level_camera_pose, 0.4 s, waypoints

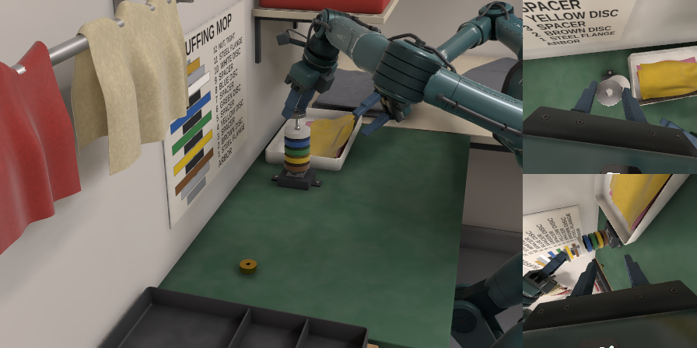R 230 587 1451, -76 46 -45, 40 89 24, 50. L 66 511 1343, -34 91 26, 61 0 79, 45. Base. Camera 700, -1 44 90, 100 1 0
R557647613424546455540589524050 L517628586466591526561500579045 B500500500

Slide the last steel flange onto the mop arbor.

L518629592466590527561500579041
